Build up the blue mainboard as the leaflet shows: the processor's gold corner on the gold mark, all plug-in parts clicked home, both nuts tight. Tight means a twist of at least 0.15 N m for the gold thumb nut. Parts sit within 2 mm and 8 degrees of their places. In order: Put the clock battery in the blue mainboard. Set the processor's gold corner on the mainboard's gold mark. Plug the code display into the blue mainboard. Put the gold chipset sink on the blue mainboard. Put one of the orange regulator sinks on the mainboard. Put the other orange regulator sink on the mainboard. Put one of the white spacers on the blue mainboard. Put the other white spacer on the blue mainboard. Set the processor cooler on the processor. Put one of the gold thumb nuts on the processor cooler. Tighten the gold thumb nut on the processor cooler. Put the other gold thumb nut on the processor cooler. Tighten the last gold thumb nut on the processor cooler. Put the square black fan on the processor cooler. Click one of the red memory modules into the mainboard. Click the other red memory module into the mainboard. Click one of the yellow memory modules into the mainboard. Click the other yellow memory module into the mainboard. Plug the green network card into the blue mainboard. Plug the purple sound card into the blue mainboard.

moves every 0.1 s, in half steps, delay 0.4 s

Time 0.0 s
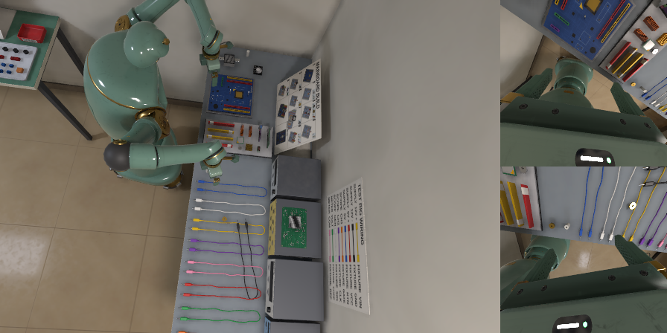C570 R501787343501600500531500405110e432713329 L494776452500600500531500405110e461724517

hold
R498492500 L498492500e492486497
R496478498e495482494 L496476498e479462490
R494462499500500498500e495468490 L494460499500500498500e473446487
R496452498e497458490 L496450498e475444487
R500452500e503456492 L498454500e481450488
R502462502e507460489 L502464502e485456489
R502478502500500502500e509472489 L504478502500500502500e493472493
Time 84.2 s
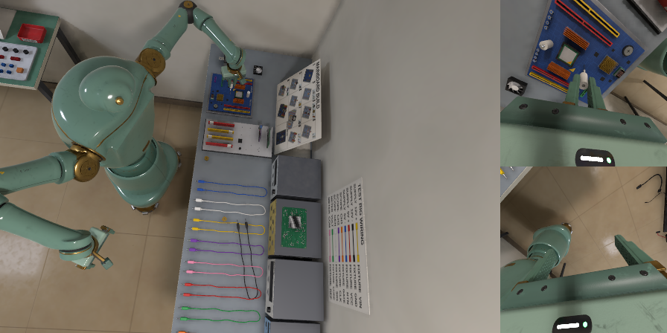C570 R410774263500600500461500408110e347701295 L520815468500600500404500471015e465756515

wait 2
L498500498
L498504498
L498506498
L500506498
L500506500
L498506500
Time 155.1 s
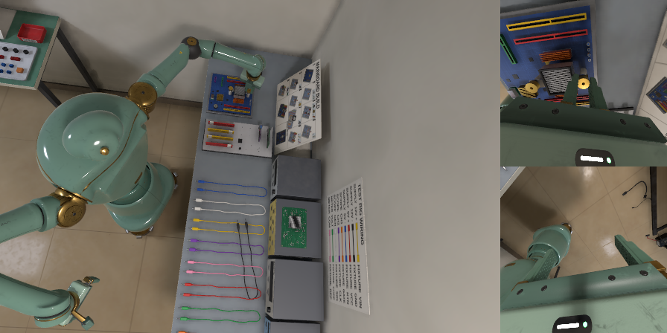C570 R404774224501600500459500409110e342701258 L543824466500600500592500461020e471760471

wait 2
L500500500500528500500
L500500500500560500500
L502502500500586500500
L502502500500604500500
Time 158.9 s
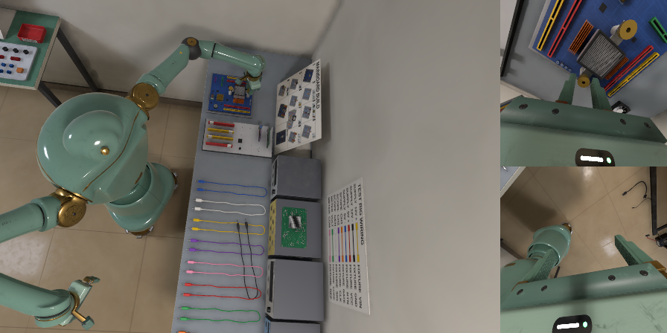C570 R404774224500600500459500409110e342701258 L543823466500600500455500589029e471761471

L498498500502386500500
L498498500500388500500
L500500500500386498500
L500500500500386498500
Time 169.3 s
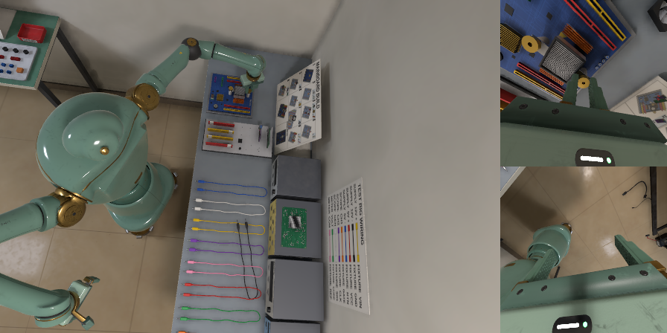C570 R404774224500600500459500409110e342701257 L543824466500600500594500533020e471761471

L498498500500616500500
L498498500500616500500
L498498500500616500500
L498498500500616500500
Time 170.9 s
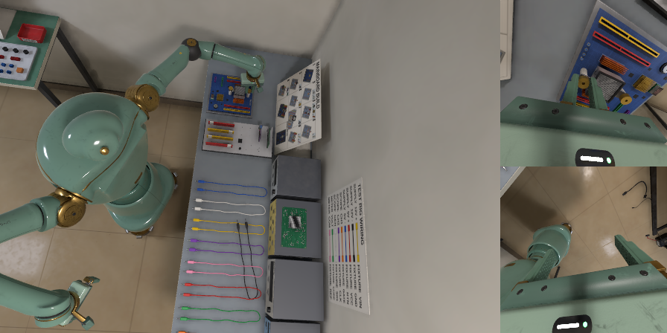C570 R404774224500600500459500409110e342701257 L543824466500600500400500495020e471762471

L503498506502616500500
L502498504500616500500
L502498504500612500500
L502498504500596498500
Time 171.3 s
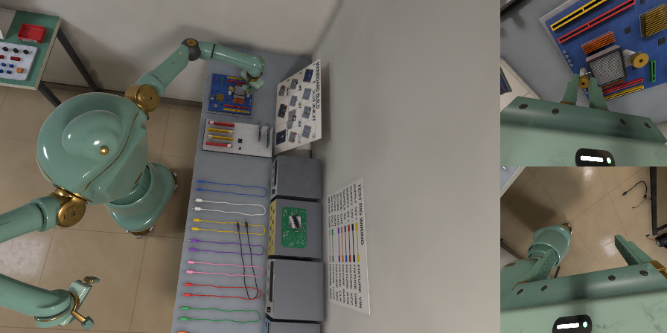C570 R404774224501600500459500409110e342701257 L543824466500600500431500573020e471762471

L502498504500574498515
L502498502500538498509
L502500500500506500500
L500500500500472500500
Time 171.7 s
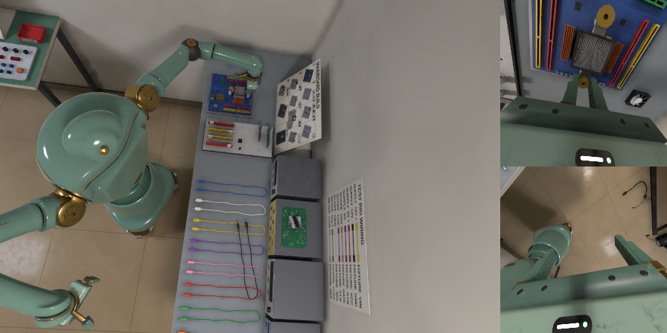C570 R404774224501600500459500409110e342701257 L543824466499600500510500599020e471763471

L500498500500446500500
L498498502500418500500
L498500500500396500500
L500500500502386498500
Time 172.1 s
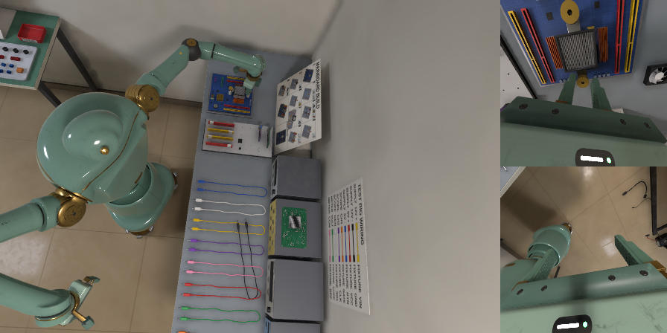C570 R404774224500600500459500409110e342701257 L543824466500600500542500591029e471763471

L500498500502386498500
L500498500500386500500
L500500500498386500500
L500500500500386500500
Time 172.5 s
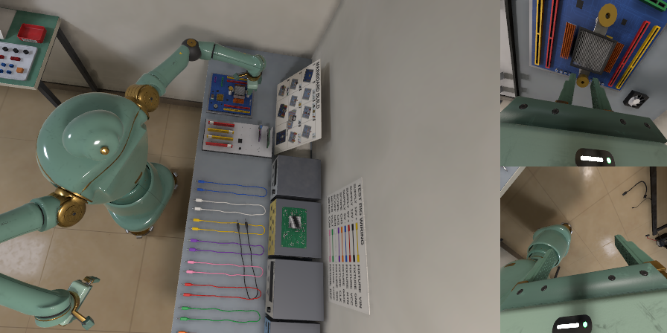C570 R404774224500600500459500409110e342701257 L543824467500600500486500599029e471763471

L498498500500386500500
L498498498500386500500
L498500500500384500500
L500500500500386500500
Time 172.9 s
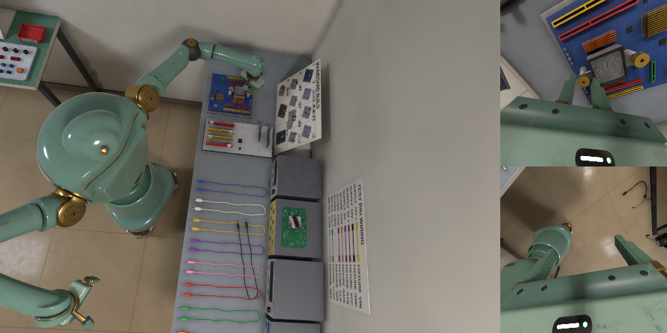C570 R404774224500600500459500409110e342701257 L543824466500600500416500554029e471763471

L500498500500386500500
L500498500500386500500
L498500500500386500500
L498500500500386498500
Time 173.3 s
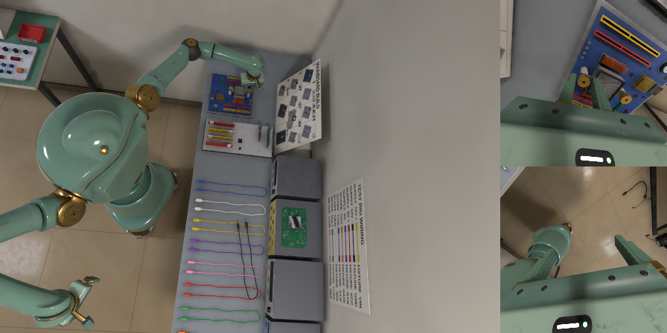C570 R404774224500600500459500409110e342701257 L543824466500600501404500472029e471762471

L500498500500386498500
L500498500500384500500
L500500500500386500500
L500500500500386500500
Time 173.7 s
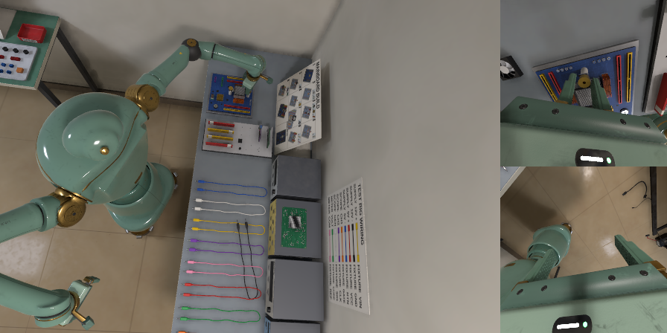C570 R404774224500600500459500409110e342701257 L543824466500600501458500409029e471763471

L498500500500384500500
L498500500500386498500
L500498500500386498500
L500498500500386498500
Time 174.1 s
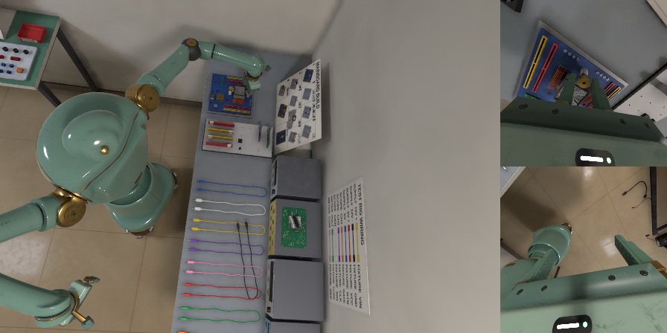C570 R404774224500600500459500409110e342701257 L543824466500600501541501409029e471762471

L500498500500390500500
L500500500500404500500
L500500500500426498481
L498498500500452498500
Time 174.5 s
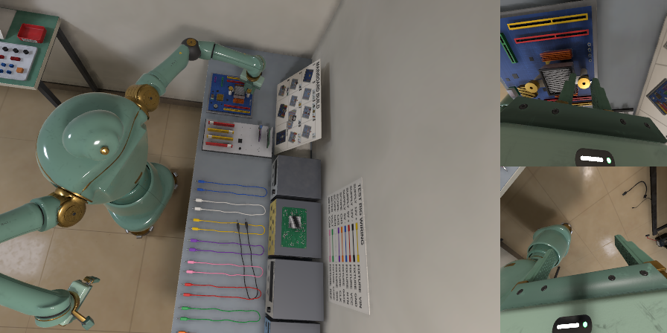C570 R404774224500600500459500409110e342701257 L543824466500600501596500472029e471762471

L498498500500472500500
L500498502500488500500
hold
hold
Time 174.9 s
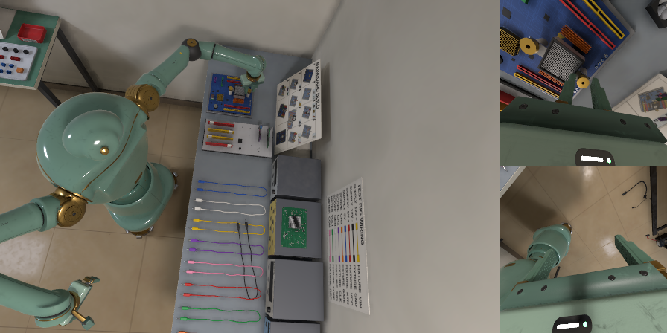C570 R404774224500600500459500409110e342701257 L543824466500600501591500541027e471762471

L500498502500500500500
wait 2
L500498502500530500500
L500498502500562500500
L500498502500588500500
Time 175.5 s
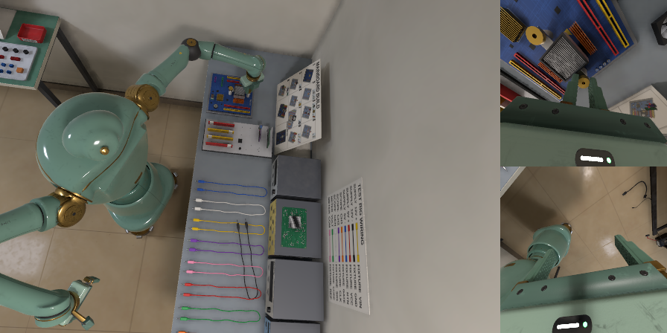C570 R404774224500600500459500409110e342701257 L543824466500600501585500553020e471762471

L500498502500608500500
L500498502500616500500
L500498500500618502500
L500498502500616502500
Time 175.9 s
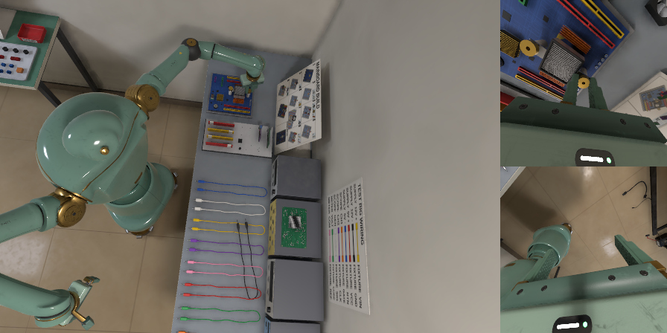C570 R404774224500600500459500409110e342701257 L543824466500600501597500526020e471762471

L498498502500616500500
L498498502500616500500
L498498502500616500500
L498498502502616502500
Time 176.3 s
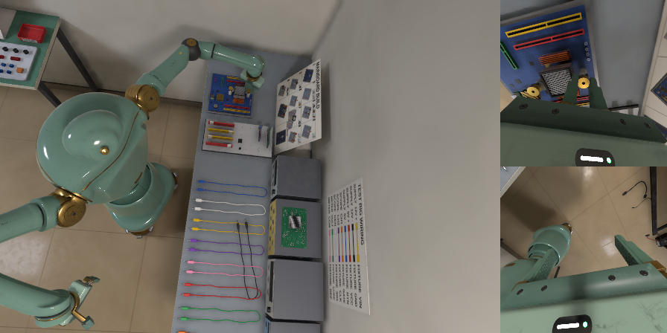C570 R404774224500600500459500409110e342701257 L543824466500600501583500444020e471762471

L498498502502616502500
L498498502502616500500
L498498502500618500500
L498498502502618500500
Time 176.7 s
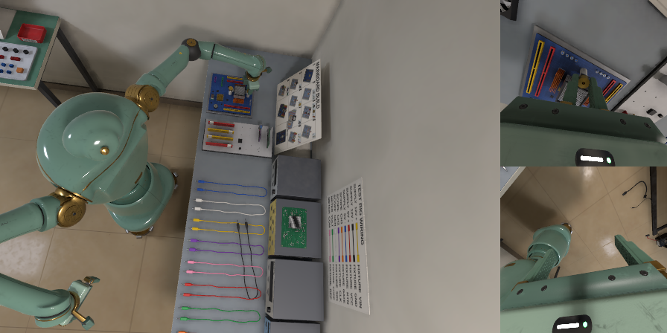C570 R404774224500600500458500409110e342701257 L543824466500600500511500401020e471763471

L498498504502616500500
L498498504502616500500
L498498504502616500500
L500498504502616500500
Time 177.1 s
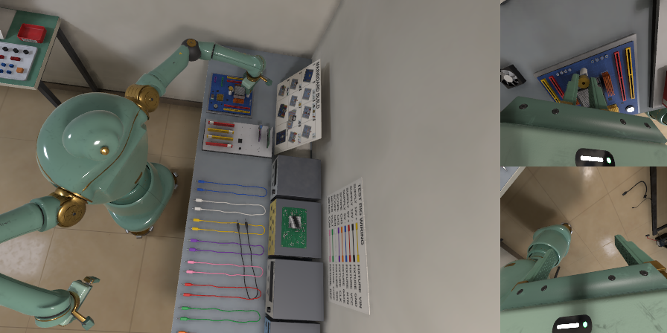C570 R404774224500600500459500409110e342701257 L543824466500600500431500427020e471763471

L500498504502616500500
L500498504502616500500
L500498504502616500500
L500498504502616500500
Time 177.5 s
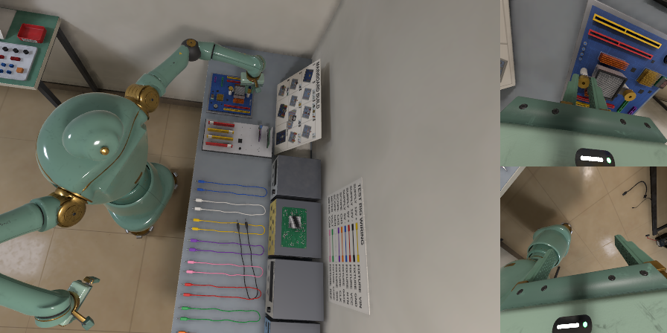C570 R404774224500600500459500409110e342701257 L543824466500600500400500506020e471763471

L500498504502616500500
L500498504502616500500
L500498504502612500500
L502498504500596500500
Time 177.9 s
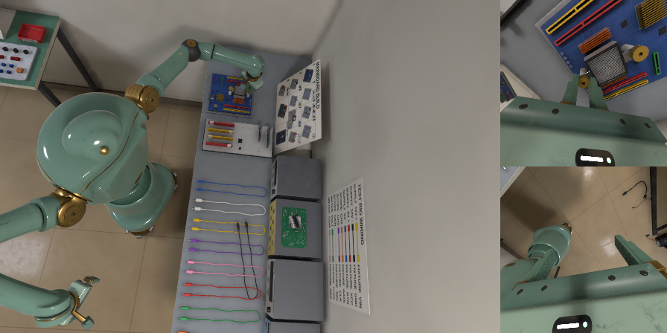C570 R404774224501600500459500409110e342701257 L543824466500600500440500580020e471764471

L502498502500574500515
L502498502502540498509
L500500502500506498500
L498500500500472500500
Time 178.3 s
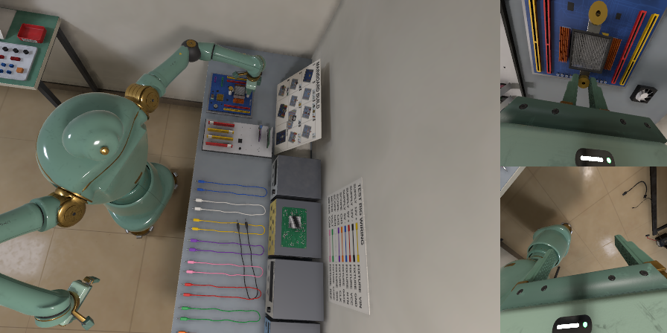C570 R404774224500600500459500409110e342701257 L543824466500600500519500598020e471764471

L500498498500444500500
L500498498500418500500
L500500500500398500500
L498500502500388500500
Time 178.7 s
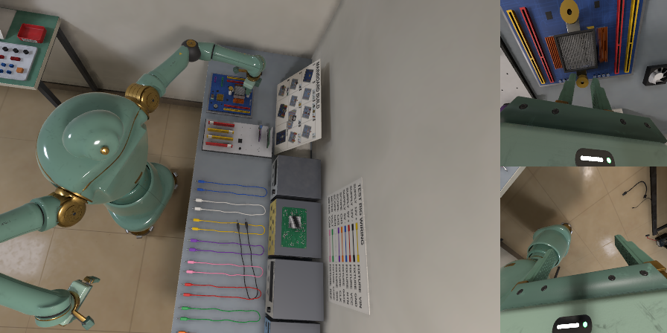C570 R404774224500600500459500409110e342701257 L543824467500600501539499592029e471764471

L498500500500384500500
L500498500500386498500
L500498500500386498500
L500498500500386500500
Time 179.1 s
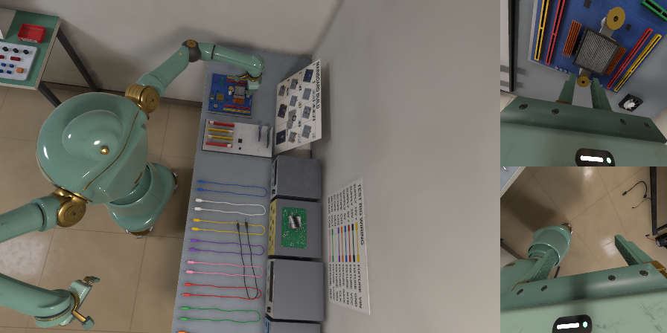C570 R404774224500600500459500409110e342701257 L543824466500600501475499597029e471764471

L500498500500386500500
L498500500500386500500
L498500500500384500500
L498498500500386500500
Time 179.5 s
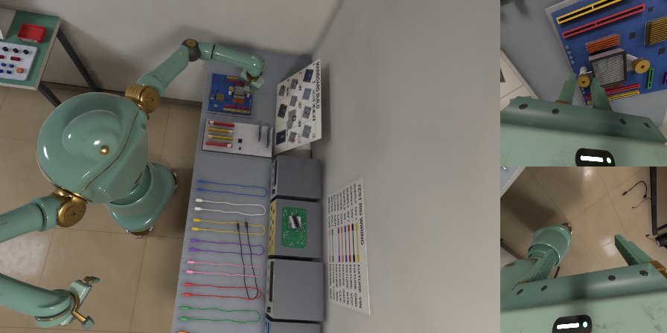C570 R404774224500600500459500409110e342701257 L543824466500600501410500544029e471764471

L500498500500386500500
L500500500500386500500
L500500500500386500500
L500500500500386498500
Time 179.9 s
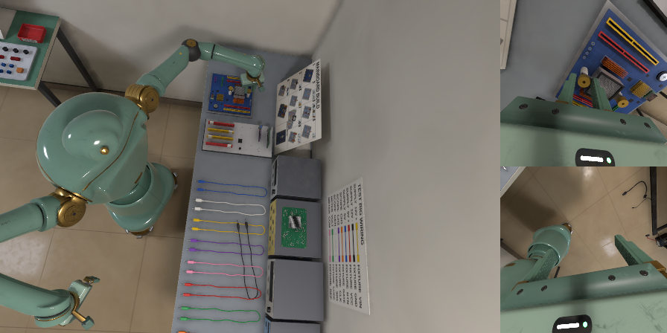C570 R404774224500600500459500409110e342701257 L543824466500600501408500461029e471764471

L498498500500386498500
L498498500500386500500
L500498500500386500500
L500500500500386500500
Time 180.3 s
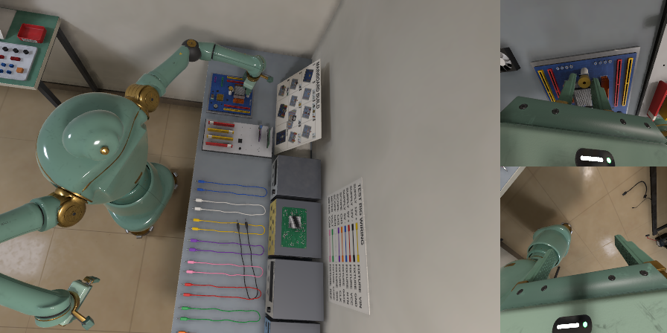C570 R404774224500600500459500409110e342701257 L543824466500600501468501405029e471764471

L498500500500386498500
L498500500500386498500
L500498500500388500500
L500498500498386500500
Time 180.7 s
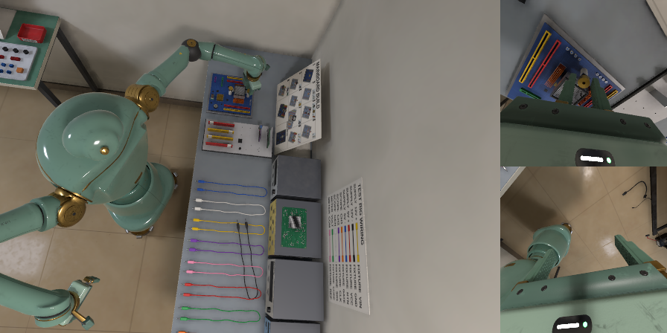C570 R404774224500600500459500409110e342701257 L543824466500600501551501414029e471763471

L500500500500388498500
L500500502500404498500
L500498500500426500481
L500498500500450500500
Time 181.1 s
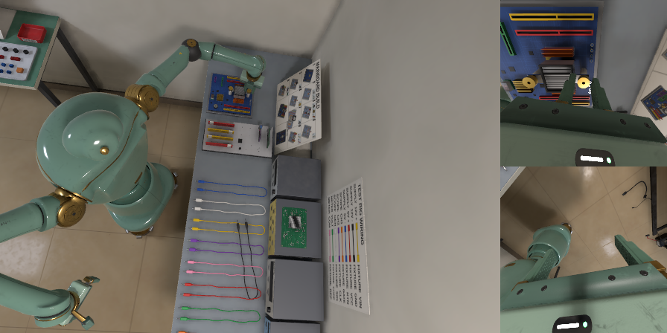C570 R404774224500600500459500409110e342701257 L543824466500600501598501482029e471763471

L500500500500472500500
hold
hold
hold
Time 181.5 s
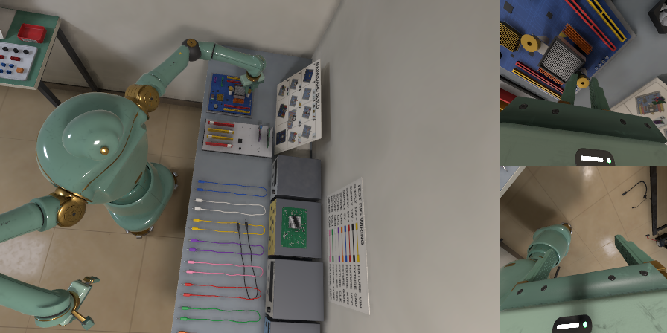C570 R404774224501600500459500409110e342701257 L543824466499600500589500546020e471763471

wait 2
L500500502500530498500
L500500502500562498500
L500500500500588500500
L500500500502606500500
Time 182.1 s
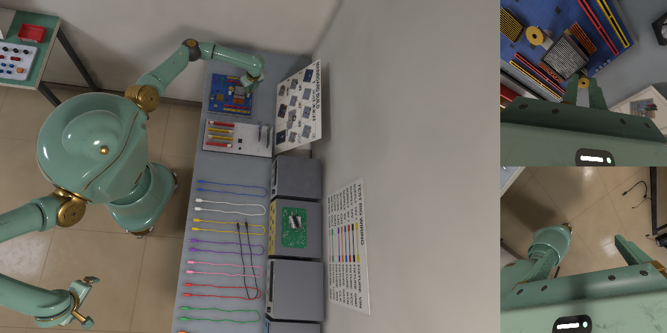C570 R404774224501600500459500409110e342701257 L543824466499600500585500553020e471763471

L500500500502614500500
L500500500500614500500
L500500500500616502500
L498500500500618502500
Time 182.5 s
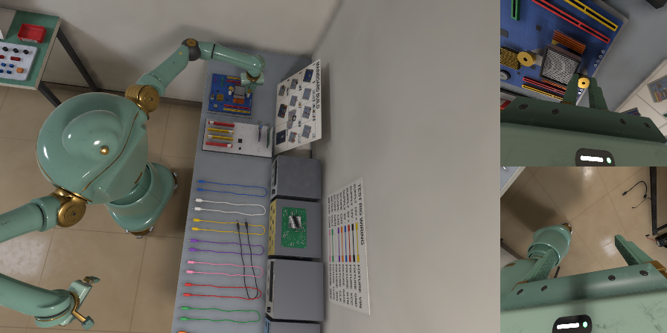C570 R404774224500600500459500409110e342701257 L543824466500600500600500505020e471763471

L498500502500616500500
L498500502500614500500
L498500502500614502500
L498500502502616502500e500494500
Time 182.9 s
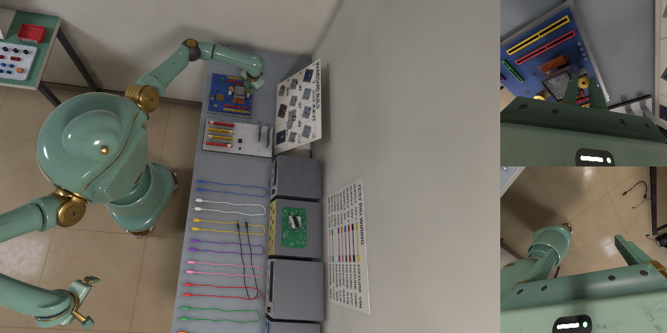C570 R404774224500600500459500409110e342701257 L543824466500600501569500428020e471763471

L498500502502616500500
L498500502502616500500
L498500502502616500500
L498500504502616500500
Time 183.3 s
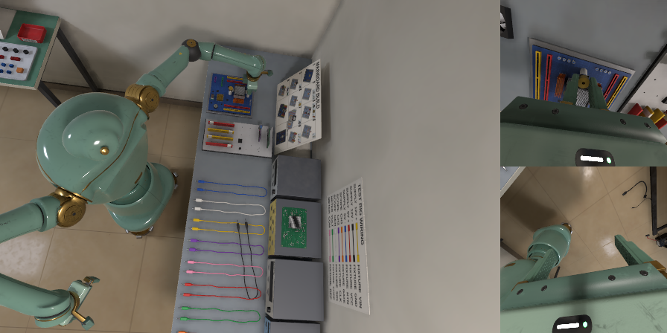C570 R404774224500600500458500409110e342701257 L543824466500600500490500401020e471764471

L498500504502614500500
L498500504502612500500
L498500504502598500500
L500500504502578500500
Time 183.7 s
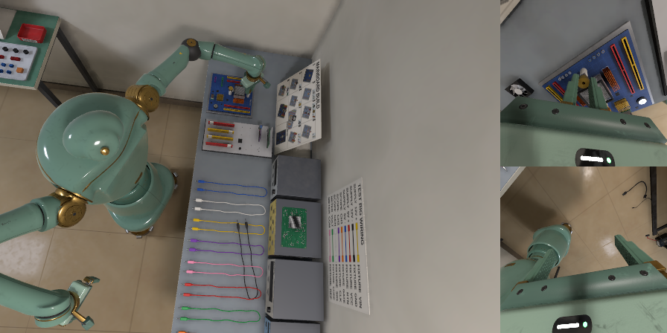C570 R404774224500600500459500409110e342701258 L543824466500600500418500443020e471763471

L500500504502562500500
L500500504502552500500
L500500504502546500500
L500500504502546500500
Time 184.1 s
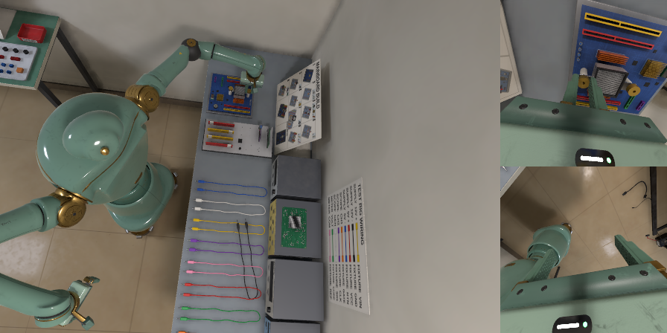C570 R404774224500600500459500409110e342701258 L543824466500600500401500517020e471763471

L500500504502546500500
L500500504502544500500
L500500504502534500500
L500500504502524500500
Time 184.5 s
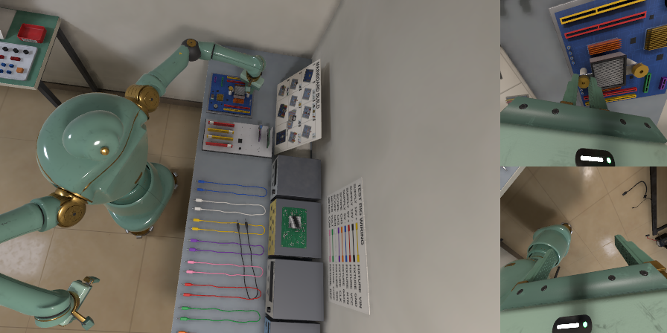C570 R404774224501600500459500409110e342701258 L543824466500600500415500552020e471763471

L500500504500518500500
L500500504500516500500
L500500500500498500500
hold
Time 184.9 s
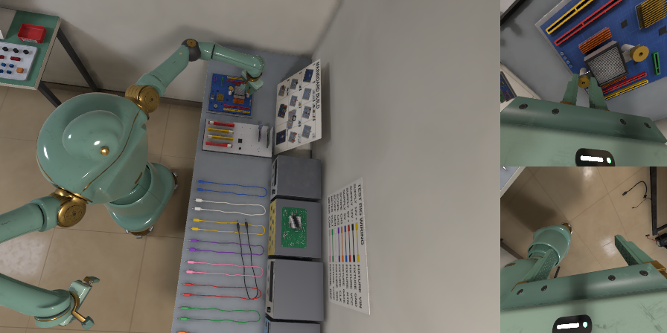C570 R404774224501600500459500409110e342701258 L543824466500600500433500574020e471763471

hold
hold
hold
L500500502500510500500
